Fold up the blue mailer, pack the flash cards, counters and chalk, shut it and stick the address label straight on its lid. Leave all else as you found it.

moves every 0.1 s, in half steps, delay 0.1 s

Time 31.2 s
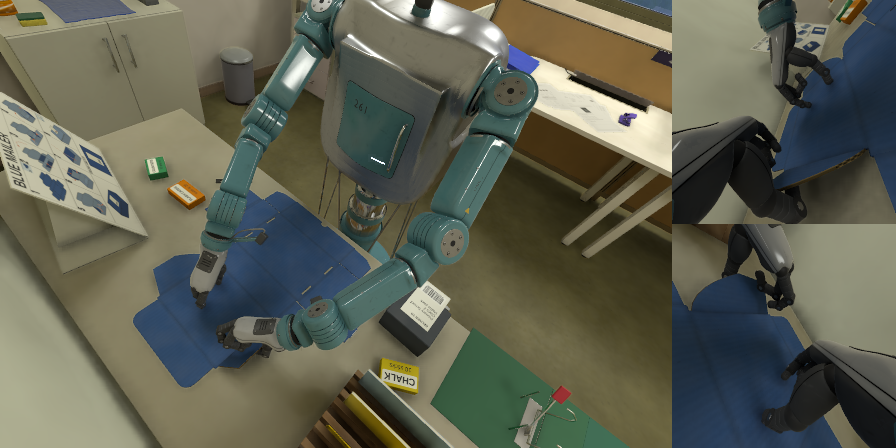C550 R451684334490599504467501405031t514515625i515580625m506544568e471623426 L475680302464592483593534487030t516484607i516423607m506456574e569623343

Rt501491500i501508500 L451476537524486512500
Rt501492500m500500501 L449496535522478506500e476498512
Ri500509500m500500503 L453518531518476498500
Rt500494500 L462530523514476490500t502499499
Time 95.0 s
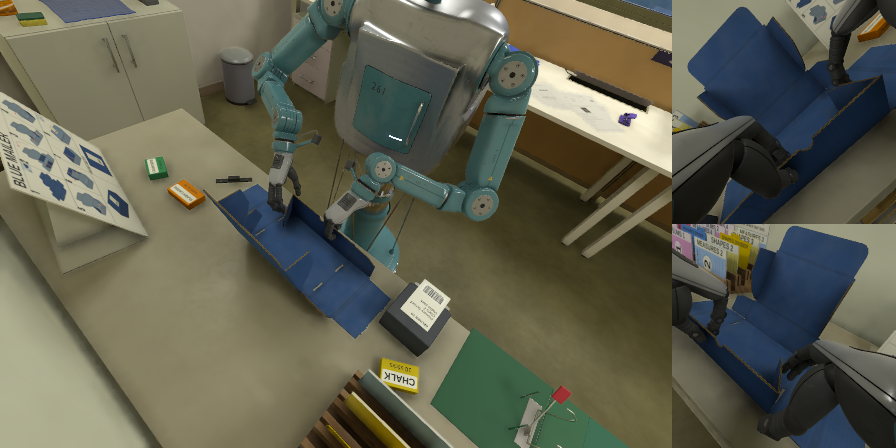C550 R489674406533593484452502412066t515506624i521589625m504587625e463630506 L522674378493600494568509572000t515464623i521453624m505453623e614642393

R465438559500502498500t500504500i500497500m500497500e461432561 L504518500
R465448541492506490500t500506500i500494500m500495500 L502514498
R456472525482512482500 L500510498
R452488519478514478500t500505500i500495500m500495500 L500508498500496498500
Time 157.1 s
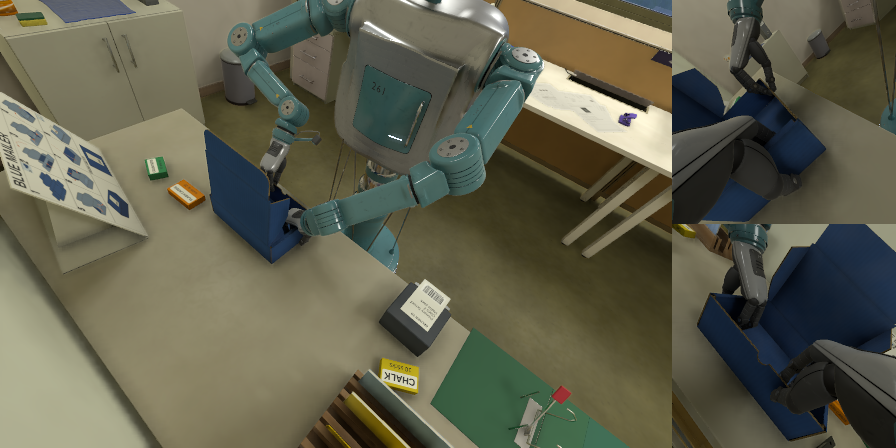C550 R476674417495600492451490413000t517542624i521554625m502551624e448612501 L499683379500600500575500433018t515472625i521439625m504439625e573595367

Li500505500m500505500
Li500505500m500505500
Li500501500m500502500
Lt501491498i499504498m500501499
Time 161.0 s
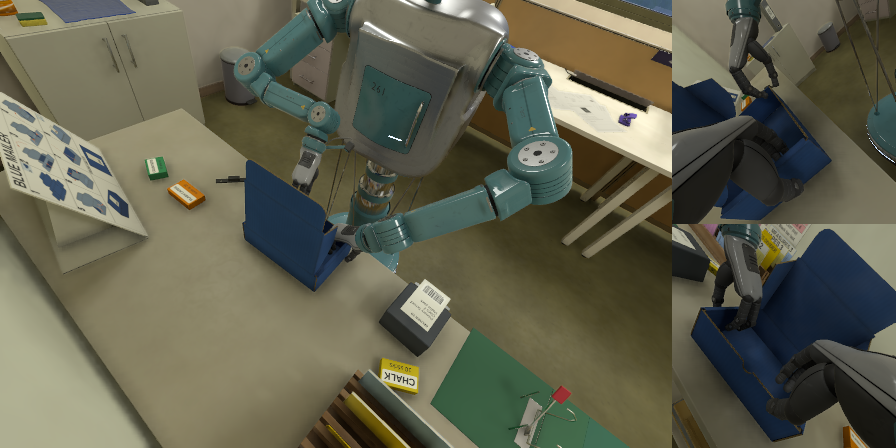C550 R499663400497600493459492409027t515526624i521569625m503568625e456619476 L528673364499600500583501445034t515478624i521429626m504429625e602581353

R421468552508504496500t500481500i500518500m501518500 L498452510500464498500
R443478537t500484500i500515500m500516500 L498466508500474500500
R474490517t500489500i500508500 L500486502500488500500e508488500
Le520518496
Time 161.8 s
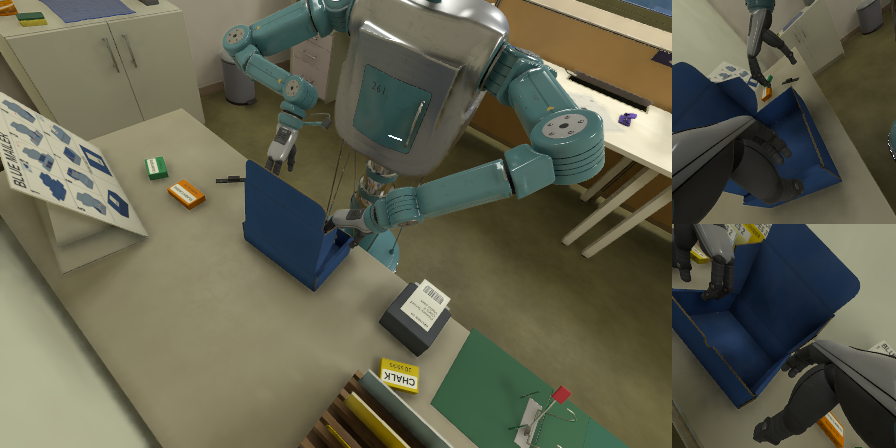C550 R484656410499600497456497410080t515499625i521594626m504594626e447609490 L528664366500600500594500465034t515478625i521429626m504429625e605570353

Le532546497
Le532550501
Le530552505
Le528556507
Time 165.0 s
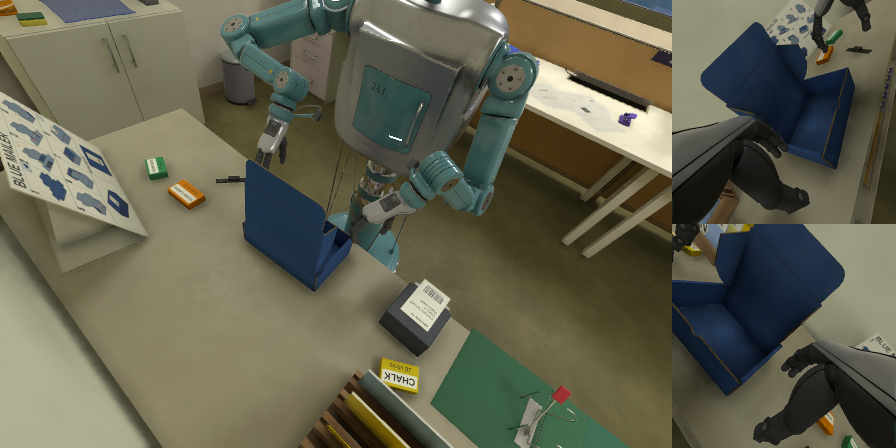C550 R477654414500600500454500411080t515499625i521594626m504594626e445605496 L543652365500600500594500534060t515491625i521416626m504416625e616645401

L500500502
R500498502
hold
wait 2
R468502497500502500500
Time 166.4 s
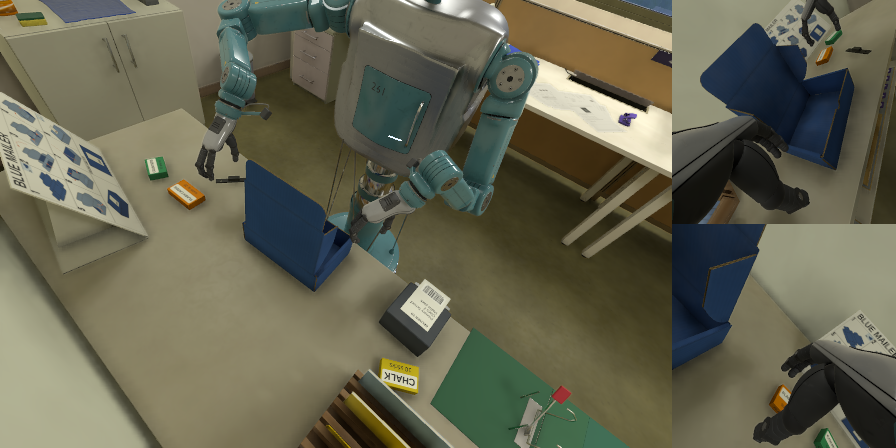C550 R441655412500600501446501416080t515499625i521594626m504594626e442596504 L543652365500600500594500534060t515491625i521416626m504416625e616645401

R398502492498506502500
R402504494500508502500
R412504494500508502500
R446502495
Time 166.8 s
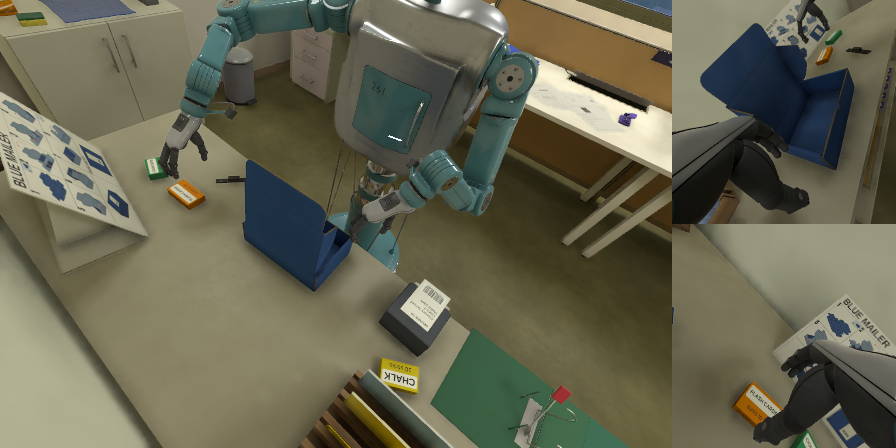C550 R420656411500600500442501418080t515499625i521594626m504594626e442595503 L543652365500600500594500534060t515491625i521416626m504416625e616645401

hold
R500500500
R502500500500500500500
hold
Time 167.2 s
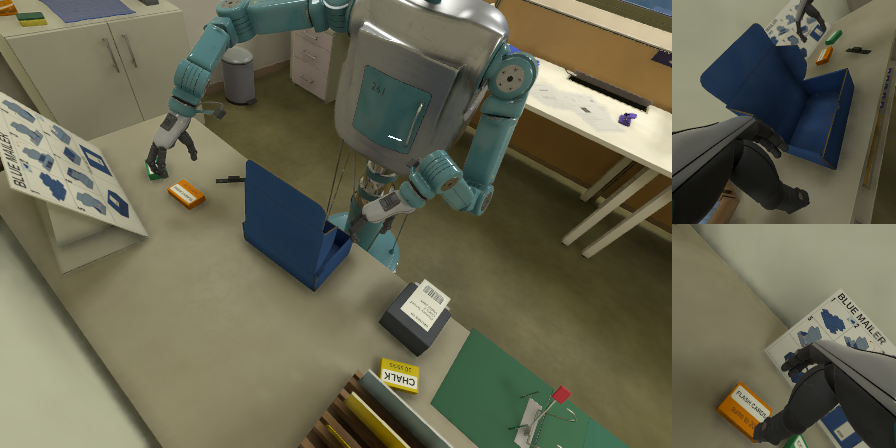C550 R415656411500600500441500419080t515499625i521594626m504594626e442596501 L543652365500600500594500534060t515491625i521416626m504416625e616645401

R500500500
R500504500t500502500i500499500m500498500
R498530500t500504500m500499500
R496560500500502500500t500501500m500498500e506518490
R496580502t500501500e508524486
R496584502t500507500i500495500m500497499
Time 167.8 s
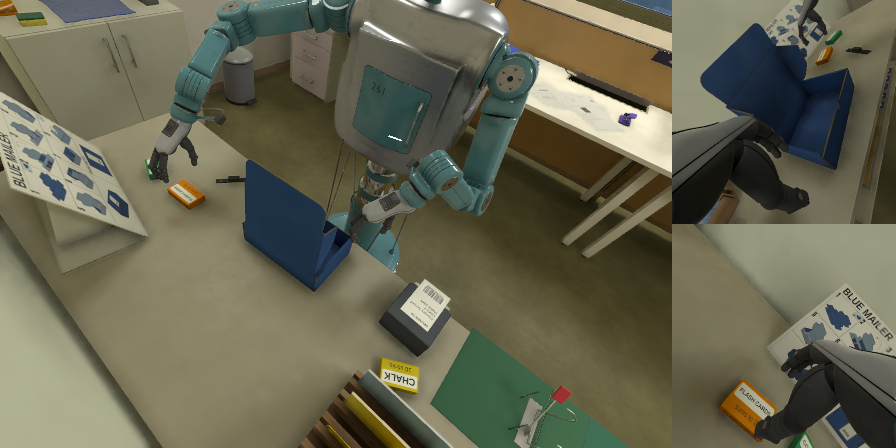C550 R415662411500600500441500419076t515502625i521593626m504593626e442598500 L543652365500600500594500534060t515491625i521416626m504416625e616645401

R498578500t499500500i500501500m500500499
R498568500t500505500i500498500m500498500
R500554500t500501500m500498501
R500540500i500499500m500498501
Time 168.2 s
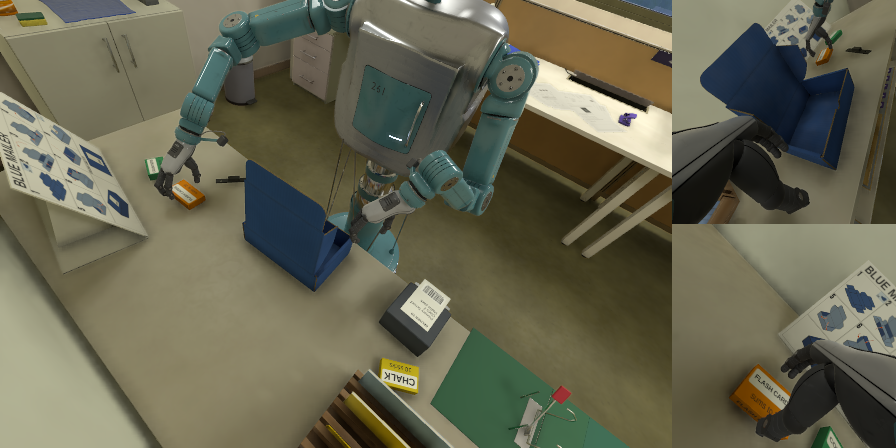C550 R414679411500600500441500420073t515504625i521592626m504592625e444604496 L543652365500600500594500534060t515491625i521416626m504416625e616645401

R500522500t500508500i500495500m500496500
Rt500499500i500499500m500499500
Rt500502500i500499500m500499500
Rt500500499i500499500m500497500
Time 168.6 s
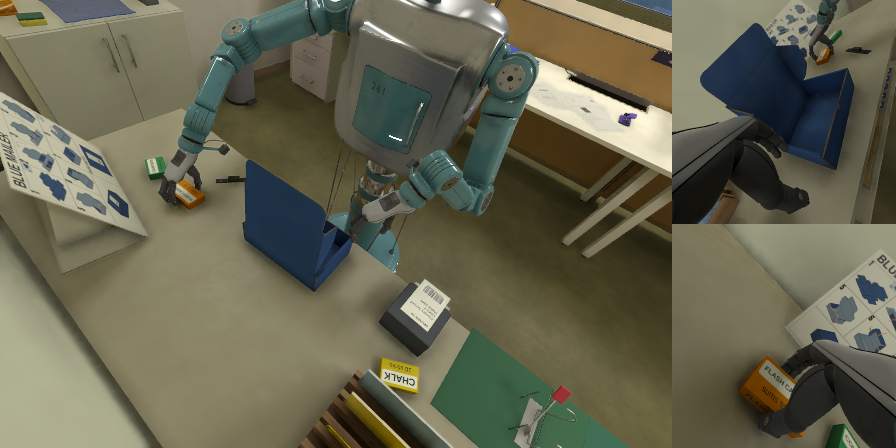C550 R414684411500600500441500420064t515509625i521588626m504588625e446607495 L543652365500600500594500534060t515491625i521416626m504416625e616645401

Rt500507500i500493500m500492500
Rt500504500i500490500m500490500
Rt500505500i500491500m500495500
Rt500499500i500496500m500501500
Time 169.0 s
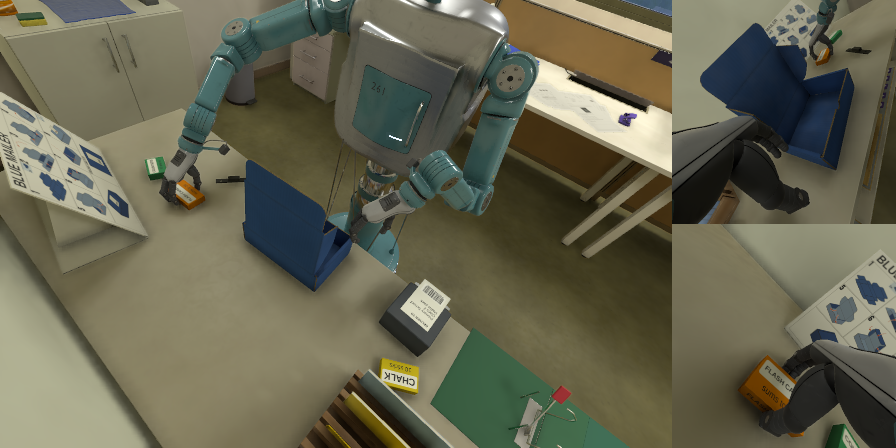C550 R414684411500600500441500420056t515512625i521583626m504582626e446607495 L543652365500600500594500534060t515491625i521416626m504416625e616645401

Rt500506499i500499499m500499499
Rt500512499i500496499m500496499
Rt501518498i500492499m500494499
Rt501516498
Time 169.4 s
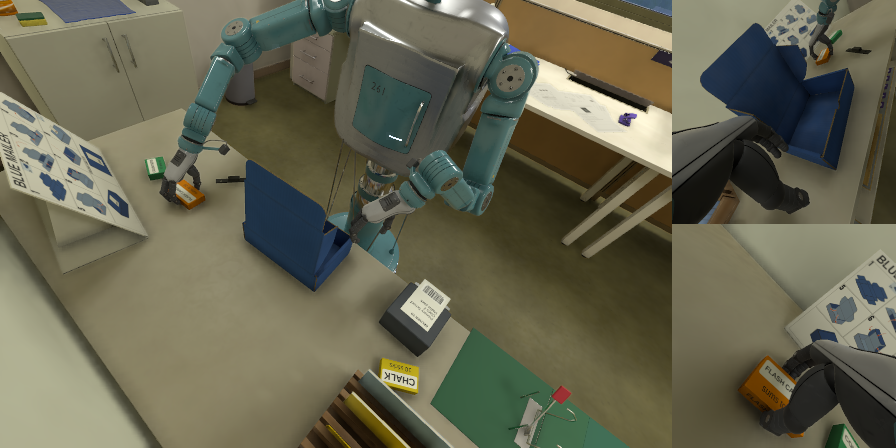C550 R414684411500600500441500420054t515513624i521581625m504582625e446607495 L543652365500600500594500534060t515491625i521416626m504416625e616645401

Rt501516498i500489499m500492499
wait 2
R500464500
R500428500
R500402500
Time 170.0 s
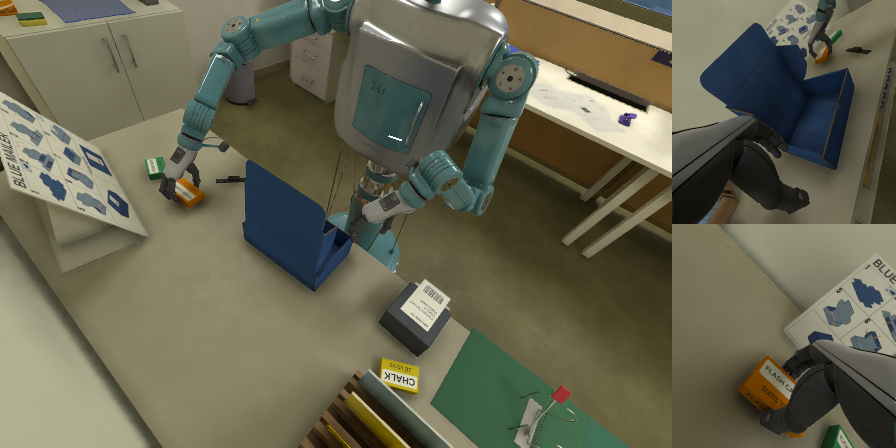C550 R414679411500600500441500420053t515513624i521581625m504581625e445606496 L543652365500600500594500534060t515491625i521416626m504416625e616645401

R504398502
R520400504
R544416507e491462526
R574448512e495474526
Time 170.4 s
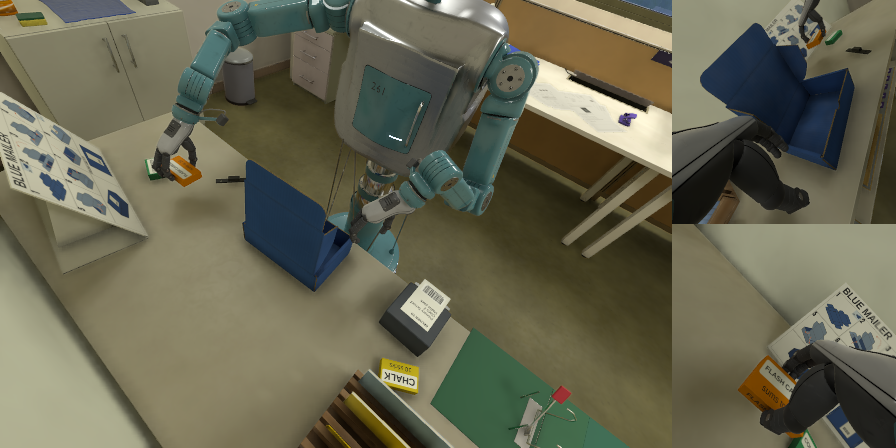C550 R417659411500600500441500420053t515513624i521581625m504581625e442597501 L543652365500600500594500534060t515491625i521416626m504416625e616645401

R596480516
R606500518
R606502518 L500500500
R608504518
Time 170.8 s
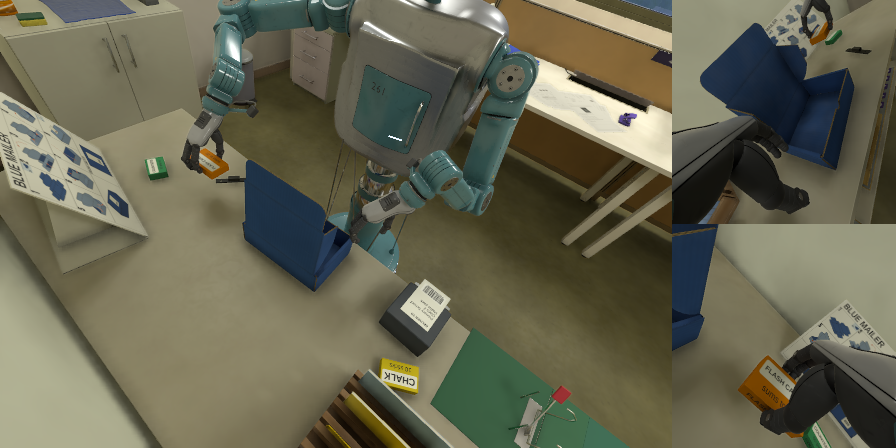C550 R437654415499600500440500420053t515513624i521581625m504581625e442595506 L543652365500600500594500534060t515491625i521416626m504416625e616645401

R608504518
R608504518
R606504518
R608504512e507532462
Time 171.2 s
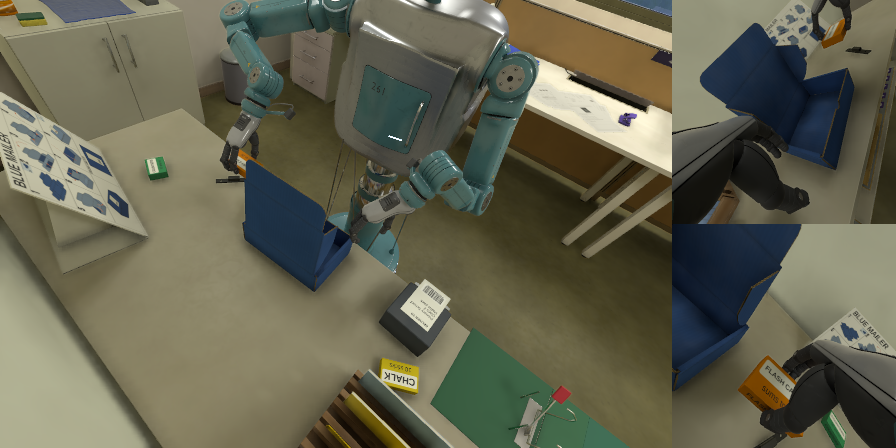C550 R460655418499600500440499420053t515513624i521581625m504581625e443599505 L543652365500600500594500534060t515491625i521416626m504416625e616645401

R606504502
R598504476500498500500
R587504450
R568504423
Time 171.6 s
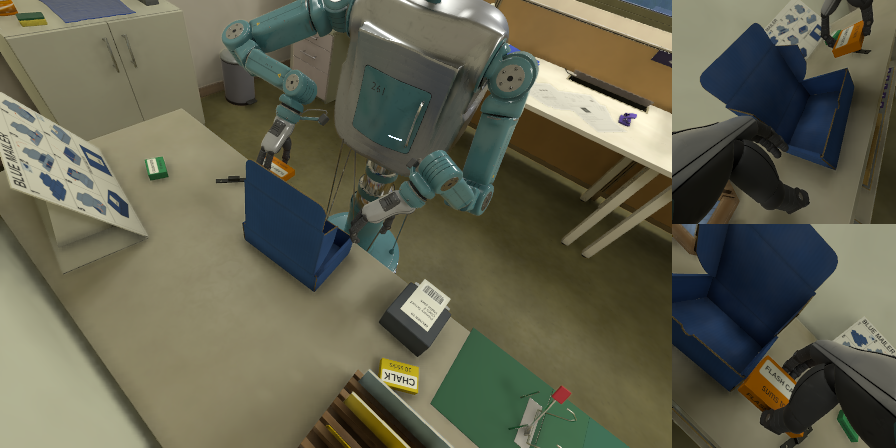C550 R481656416499600500441499419053t515513624i521581625m504581625e446608494 L543652365500600500594500534060t515491625i521416626m504416625e616645401

R550504405e538524393
R538504399
R532508401
R522532420
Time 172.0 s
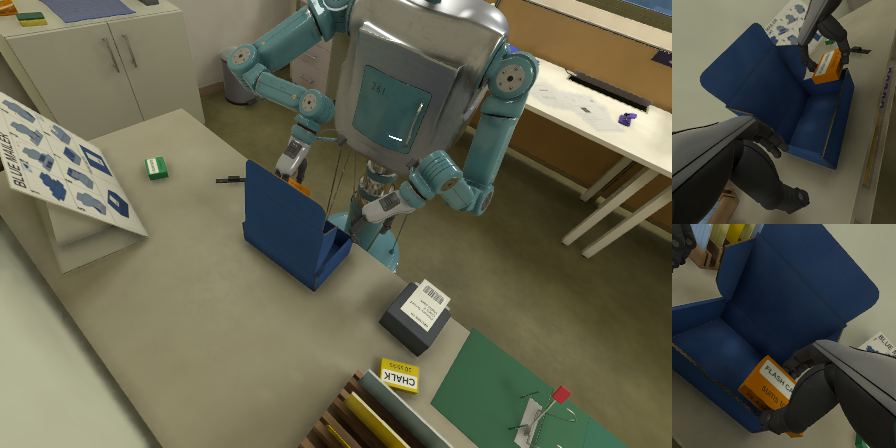C550 R492657397500600500441500419053t515513624i521581625m504581625e454614472 L543652365500600500594500534060t515491625i521416626m504416625e616645401

R511558440
R497578464
R492582480498498498500e516522504
R490578490e510518508
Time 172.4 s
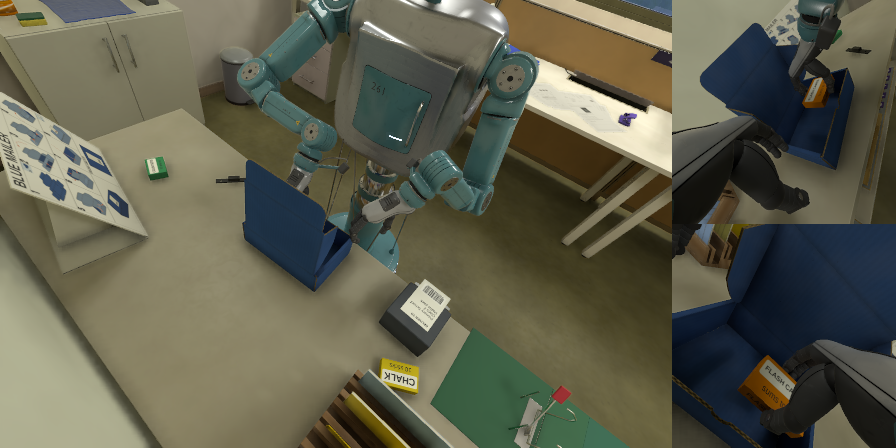C550 R494669385500600501441500419053t516513624i521581625m504581625e462619463 L543652365500600500594500534060t515491625i521416626m504416625e616645401

R492566494
R496550498500500500500
R498532500
R500518500
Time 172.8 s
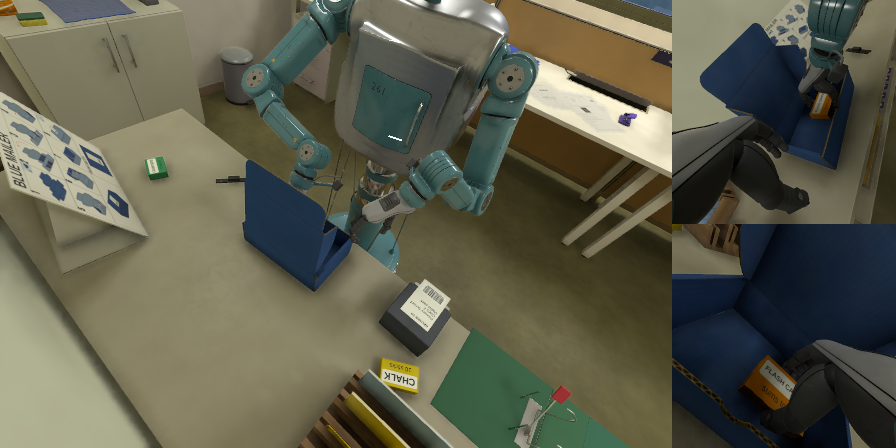C550 R492682384500600501442500419053t516513624i521581625m504581625e465622464 L543652365500600500594500534060t515491625i521416626m504416625e616645401

hold
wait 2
Rt500508499i499495499m500496499
Rt500501500i500499500m500499500
Rt500499500i500501500m500501500
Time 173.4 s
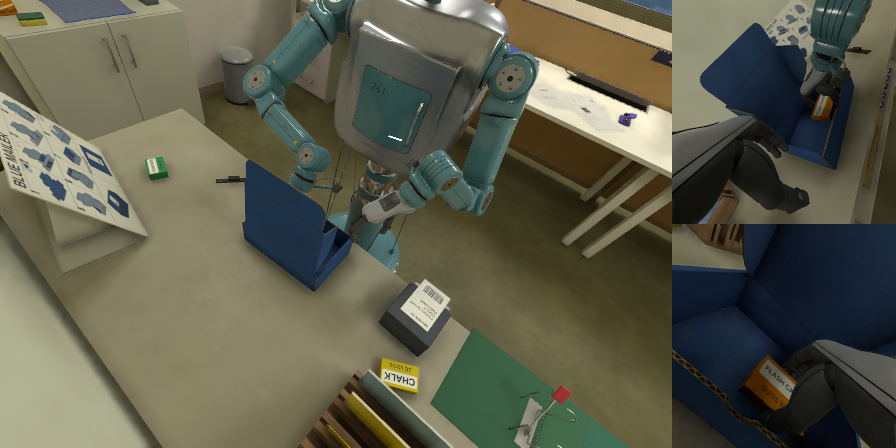C550 R492683384500600500442500419053t515513624i521581625m504581625e466623464 L543652365500600500594500534060t515491625i521416626m504416625e616645401

Rt500499500i500502500m500502500
Rt500499500i500503500m500503500
Rt500498500i500503500m500503500
Rt500492500i500508500m500508500
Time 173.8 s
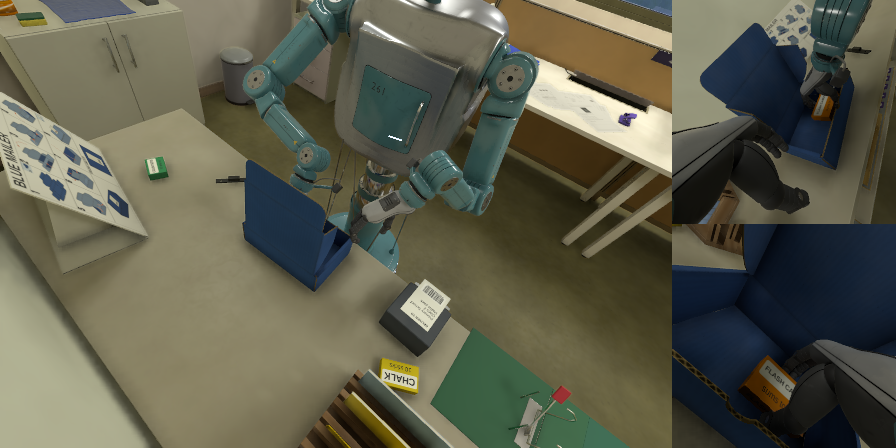C550 R492683384500600500442500419057t515511624i521583625m504583625e466623464 L543652365500600500594500534060t515491625i521416626m504416625e616645401

Ri500506500
Rm500505500
Rt500498500
hold
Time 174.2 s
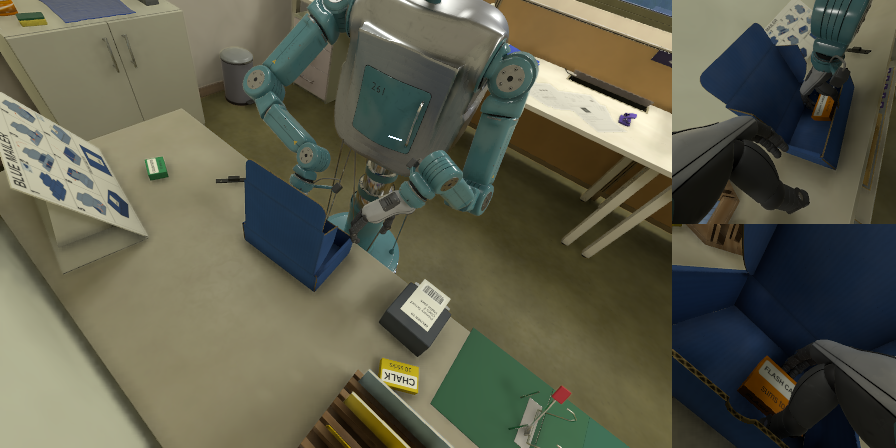C550 R492683384500600500442500419072t515503624i521590625m504590625e466623464 L543652365500600500594500534060t515491625i521416626m504416625e616645401

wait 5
R500486500
R500462500
R500436504
R504418508e478472492
